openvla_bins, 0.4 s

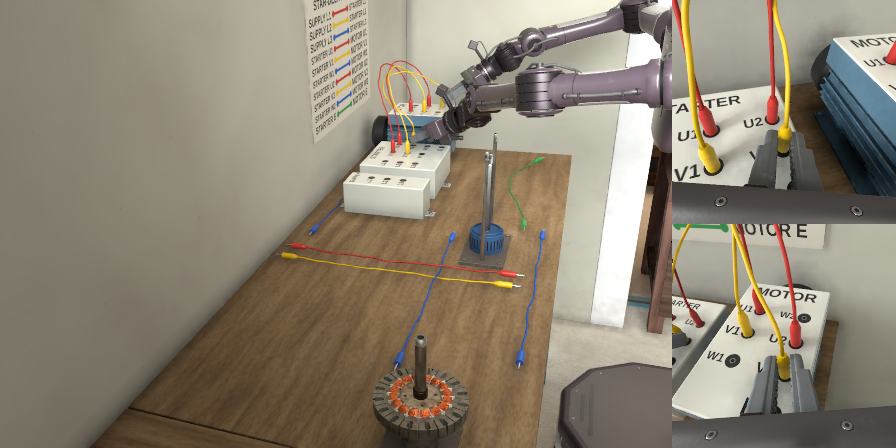R 322 -370 1915, -82 52 25, 0 -43 90, 11. L 221 -236 1791, -64 23 73, 65 -36 67, 11. Base. Camera 667, -5 -90 -43

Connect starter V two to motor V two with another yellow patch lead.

128 128 128 128 128 128 0 129 135 130 130 126 130 0 128 128 128
